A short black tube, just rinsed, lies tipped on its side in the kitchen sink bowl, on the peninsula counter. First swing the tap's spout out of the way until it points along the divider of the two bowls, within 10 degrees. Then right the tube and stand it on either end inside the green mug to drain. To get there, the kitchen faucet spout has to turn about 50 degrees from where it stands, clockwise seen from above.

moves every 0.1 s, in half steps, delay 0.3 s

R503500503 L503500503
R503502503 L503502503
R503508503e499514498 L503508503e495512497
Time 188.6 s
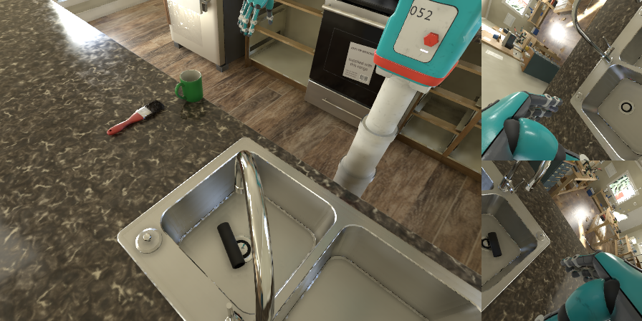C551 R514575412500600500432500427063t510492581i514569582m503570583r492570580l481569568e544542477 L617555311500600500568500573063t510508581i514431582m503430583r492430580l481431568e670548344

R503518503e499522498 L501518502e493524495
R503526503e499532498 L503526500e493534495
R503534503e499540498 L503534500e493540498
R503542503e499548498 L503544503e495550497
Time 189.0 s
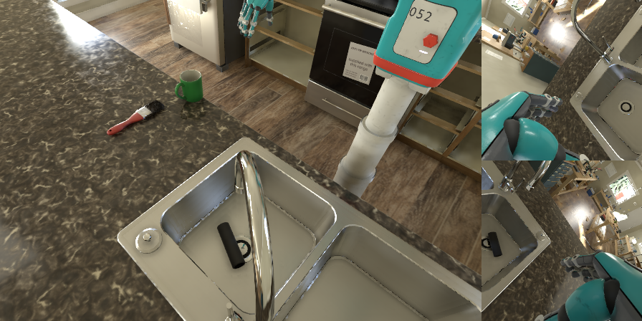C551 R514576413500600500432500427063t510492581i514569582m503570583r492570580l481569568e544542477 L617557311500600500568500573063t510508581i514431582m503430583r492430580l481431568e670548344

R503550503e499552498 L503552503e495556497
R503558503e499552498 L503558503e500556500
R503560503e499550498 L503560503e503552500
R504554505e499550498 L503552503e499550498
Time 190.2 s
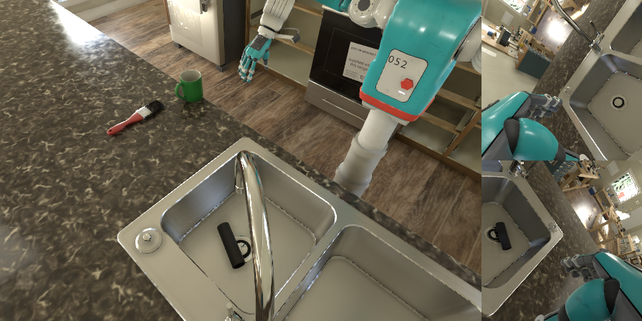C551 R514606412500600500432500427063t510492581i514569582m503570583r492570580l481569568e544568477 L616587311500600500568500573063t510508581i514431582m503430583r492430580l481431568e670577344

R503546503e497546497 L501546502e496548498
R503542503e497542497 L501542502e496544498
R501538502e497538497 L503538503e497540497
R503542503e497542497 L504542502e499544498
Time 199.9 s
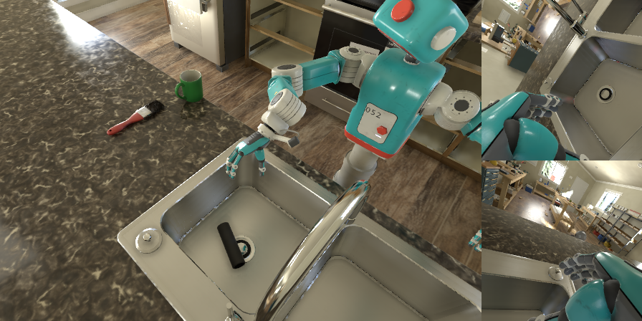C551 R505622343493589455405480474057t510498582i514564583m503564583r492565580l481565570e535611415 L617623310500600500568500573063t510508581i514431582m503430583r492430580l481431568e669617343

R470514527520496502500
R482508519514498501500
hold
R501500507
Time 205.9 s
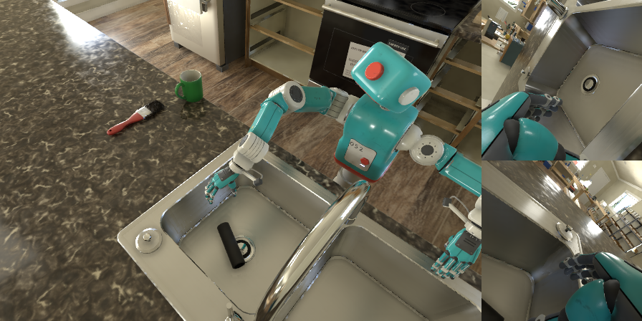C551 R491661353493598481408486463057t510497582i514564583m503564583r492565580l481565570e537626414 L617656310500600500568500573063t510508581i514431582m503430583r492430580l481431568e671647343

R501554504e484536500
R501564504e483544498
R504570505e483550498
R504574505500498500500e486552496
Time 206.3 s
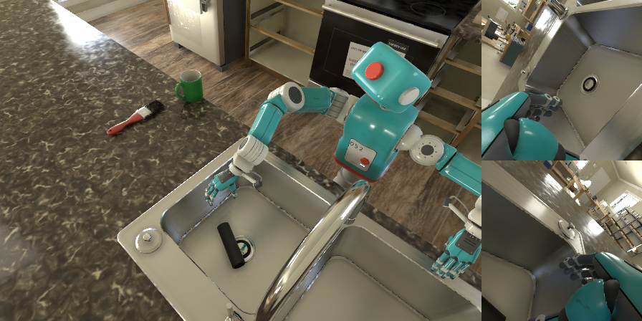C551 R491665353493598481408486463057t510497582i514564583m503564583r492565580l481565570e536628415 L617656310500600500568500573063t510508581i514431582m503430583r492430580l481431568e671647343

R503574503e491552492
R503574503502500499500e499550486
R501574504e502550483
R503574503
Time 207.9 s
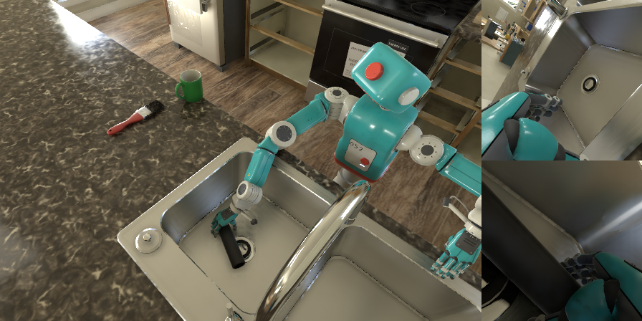C551 R491712352495598482408488462057t510497582i514564583m503564583r492565580l481565570e535658409 L617656310500600500568500573063t510508581i514431582m503430583r492430580l481431568e671648343

hold
hold
R504496505
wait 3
Rt500506500i500495500m500495500r500495500l500488503
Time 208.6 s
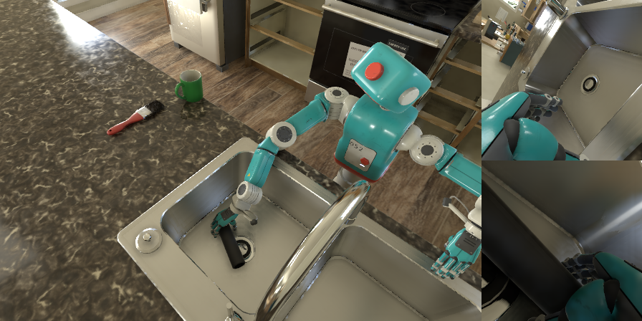C551 R491712352494598482408488462057t510497582i514564583m503564583r492565580l481565570e536658409 L617656310500600500568500573063t510508581i514431582m503430583r492430580l481431568e671648343

hold
Rt500505500i500495500m500495500r500495500
Rt500505500i500495500m500495500r500495500l501495500
Rt500505500i500495500m500495500r500495500
Rt500505500i500495500m500495500r500495500l500497500
Rt500505500i500495500m500495500r500495500l500496500
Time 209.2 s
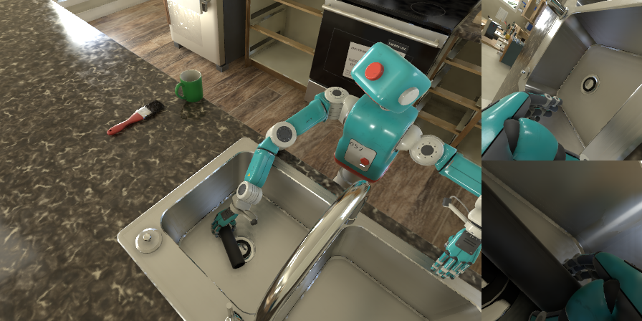C551 R491712352494598482408488462046t510503582i514559583m503560583r492560580l481553572e536658409 L617656310500600500568500573063t510508581i514431582m503430583r492430580l481431568e671648343

Rt500499500i501500500m500495500r500495500l500496500
Rt500501500i501500500m500499500r500494500l500499500
Rt500512499i500495500m500499500r500499500l500502500
Rt501523496i499489499m500496499r500497499
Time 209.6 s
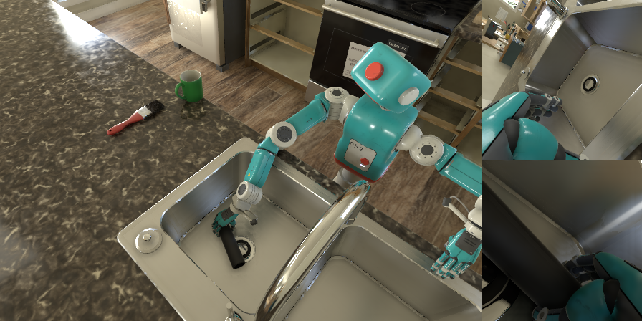C551 R491712352494598482408488462037t510507582i513554583m503554583r492554580l482549572e536658409 L617656310500600500568500573063t510508581i514431582m503430583r492430580l481431568e671648343

Rt502529492i499486497m500493498r500495499
Rt502526493i500485497m500492498
Rt502527492i500483497m500490498l500498500
Rt501527492
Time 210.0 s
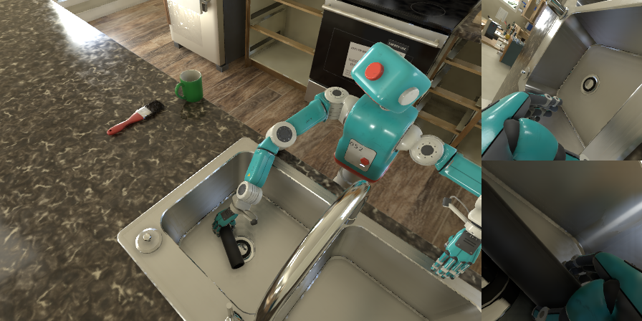C551 R491712352494598482408488462035t510508582i514553583m503553583r492553580l482549572e536658409 L617656310500600500568500573063t510508581i514431582m503430583r492430580l481431568e671648343

hold
Ri500484496r501495499
R505494506
R506480508
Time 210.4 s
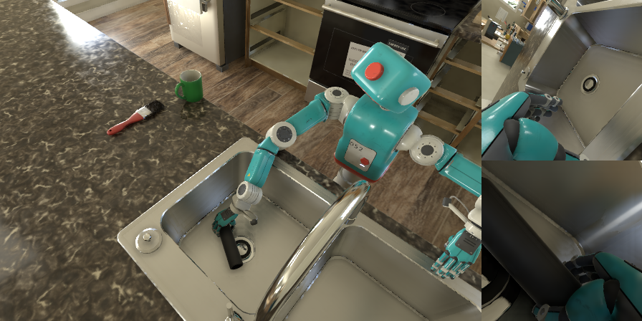C551 R491712352494598482408488462033t511509582i514552583m502552583r491551580l482548572e536658409 L617656310500600500568500573063t510508581i514431582m503430583r492430580l481431568e671648343

R509460511
R510438515501498502500t500528492m501492498
R508424522504498502500
R502412532507498502500
R499404540507496502500
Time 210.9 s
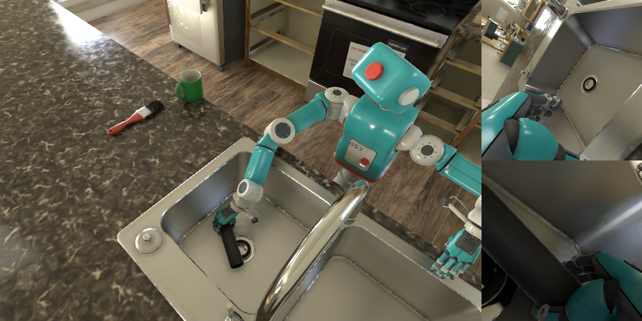C551 R492708353494598482408488462033t511508582i514552583m502551583r492551580l482547572e534655411 L616656310500600500568500573063t510508581i514431582m503430583r492430580l481431568e671648343

R495400545510496502500
R495400548510496502500
R493400549511496504500
R492402553512496506500
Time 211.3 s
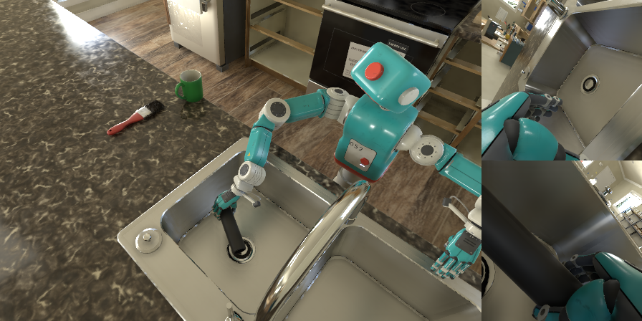C551 R492690358493599486409488460033t511508582i514552583m503551583r492551580l482547572e530643420 L617656310500600500568500573063t510508581i514431582m503430583r492430580l481431568e671648343

R488410558515498506500e507460531
R485420567521498506500e509464526
R481432578528500509500e510470528
R477442586532502510500
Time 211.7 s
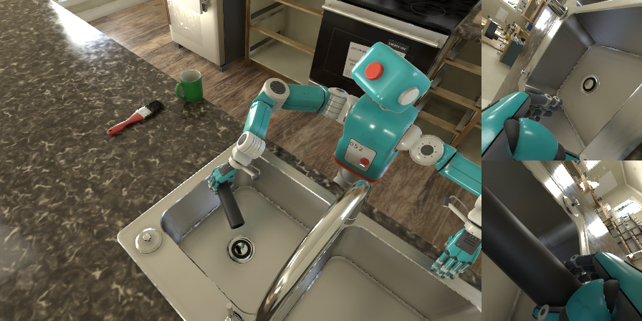C551 R490670368490599494411488456033t511508582i514552583m503551583r492551580l482547572e529633430 L616656310500600500568500573063t510508581i514431582m503430583r492430580l481431568e671648343

R475448593533502512500
R473452594533502512500
R473454594534502511500
R473452594536502512500
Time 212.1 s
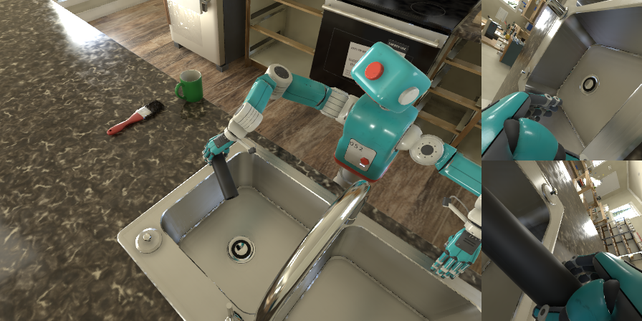C551 R485655384484598512412491454033t511508582i514552583m503551583r492551580l482547572e531627437 L616656310500600500568500573063t510508581i514431582m503430583r492430580l481431568e671647343

R473452594536502512500
R474452595534504514500e502504522
R476454594534504514500e501508520
R473454594536502512500
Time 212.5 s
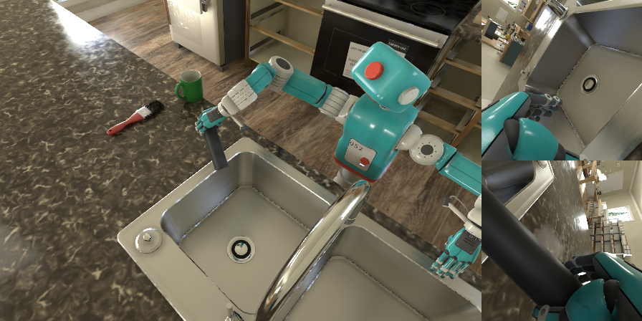C551 R479645404476590535412494453033t511508582i514552583m503551583r492551580l482547572e532625445 L616656310500600500568500573063t510508581i514431582m503430583r492430580l481431568e671647343

R473454594536502512500
R473454594536502512500
R475454593536502512500
R473454594536502512500e499508508
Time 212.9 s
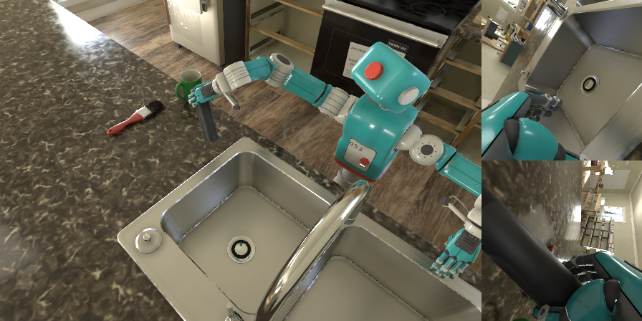C551 R473635424469576557411498454033t511508582i515552583m503551583r492551580l482547572e533626450 L616656311500600500568500573063t510508581i514431582m503430583r492430580l481431568e671648343

R474454595534502514500
R474456595536502512500
R476460597536500512500
R477468596533498512500
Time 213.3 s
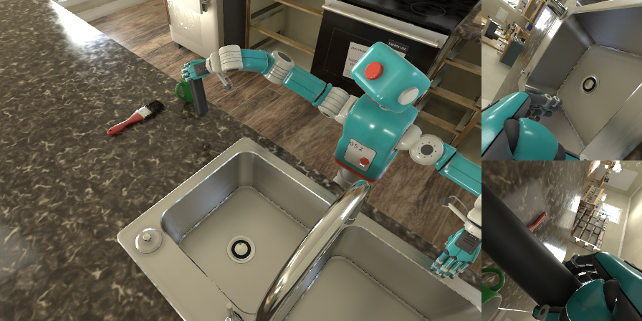C551 R466625444464556574411501455033t511508582i515552583m503551583r492551580l482547572e534626453 L616656311500600500568500573063t510508581i514431582m503430583r492430580l481431568e671648343

R482478589529496510500
R486486578526496510500
R491494559519496508500
R497498538511496504500t501528491i499485497r500496500
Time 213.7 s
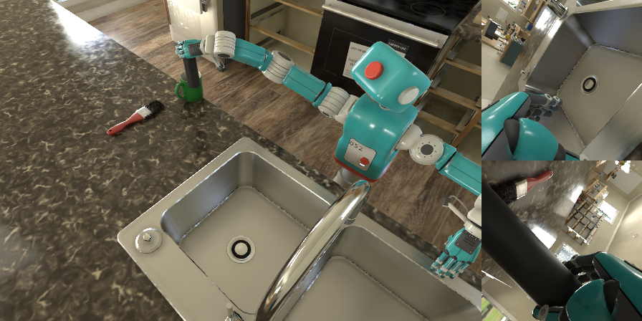C551 R460616464460533585410504456033t511508582i515552583m503551583r492551580l482547572e534627456 L616656311500600500568500573063t510508581i514431582m503430583r492430580l481431568e671647343

R501498517
hold
hold
hold
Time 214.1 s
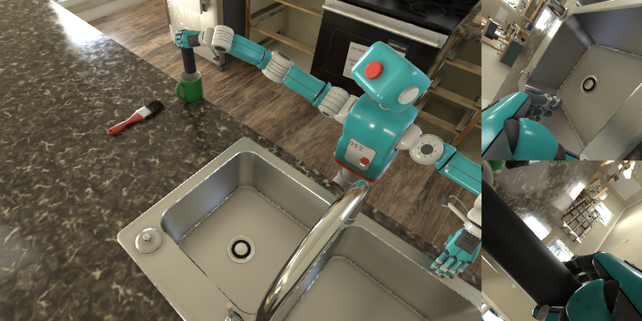C551 R457614477456519588411506454033t511508582i514552583m503551583r492551580l482547572e535629459 L616656311500600500568500573063t510508581i514431582m503430583r492430580l481431568e671647343

hold
hold
R505498496
hold
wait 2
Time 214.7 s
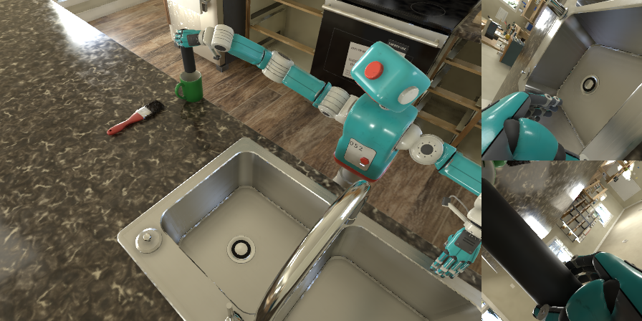C551 R457614478456519588411506454033t511509582i514552583m503551583r492551580l482547572e535629459 L616656311500600500568500573063t510508581i514431582m503430583r492430580l481431568e671647343

R503516500501500502500
R503532500501500504500
R503550503501500504500
R503560503
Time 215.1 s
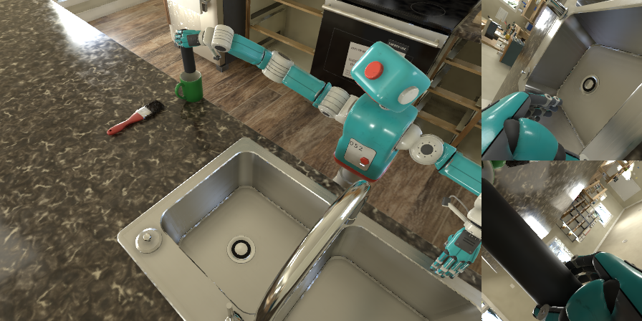C551 R457614477456519588411506454033t511509582i514552583m503551583r492551580l482547572e535629459 L616656311500600500568500573063t510508581i514431582m503430583r492430580l481431568e671647343

R504568502501500502500
R503570500
R503566500
R504558502
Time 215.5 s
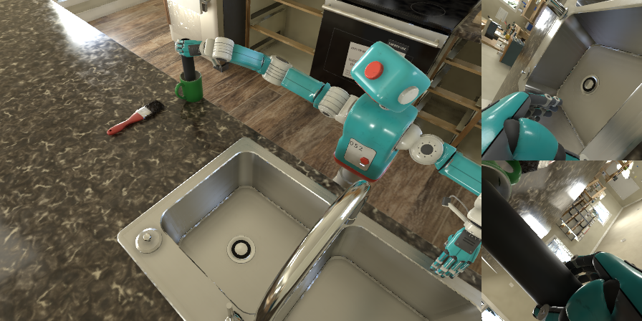C551 R457624477455517588411505454033t511509582i514552583m503551583r492551580l482547572e535637465 L616656311500600500568500573063t510508581i514431582m503430583r492430580l481431568e671647343

R504544502
R504532502
R503518500
R503508500
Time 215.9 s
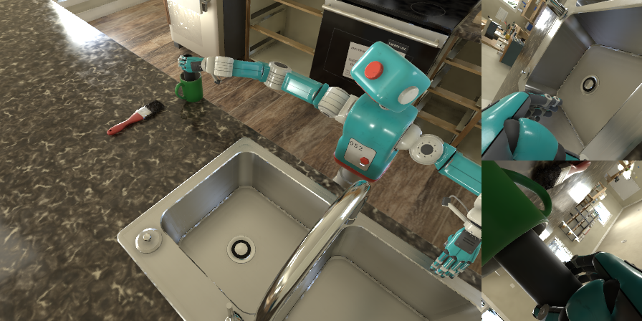C551 R457638477455516588411504454033t511509582i514552583m503551583r492551580l482547572e537644469 L616656311500600500568500573063t510508581i514431582m503430583r492430580l481431568e671648343

hold
hold
hold
hold
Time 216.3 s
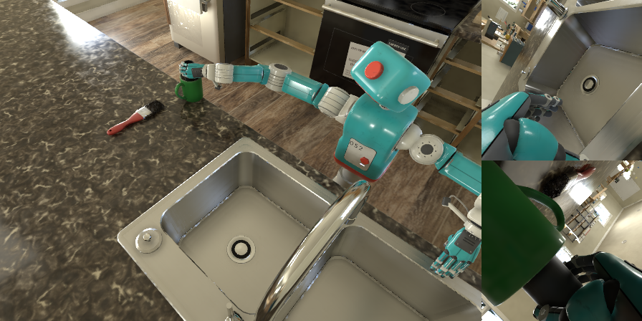C551 R457642477455516588411504454033t510509582i514552583m503551583r492552581l482547572e538646470 L616656311500600500568500573063t510508581i514431582m503430583r492430580l481431568e671648343

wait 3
Rt501524493i500487497m500493498
Rt500510498i500494499m500497499r500498500
Rt500499500i500501500m500501500r500501500l500501500
Rt500498500i500503500m500503500r500503500l500503500
Rt500496500i500505500m500505500r500505500l500505500
Rt501489500i500512500m500511500r500511500l500514498
R503496500t501491500i500508500m500509500
Rt501496500
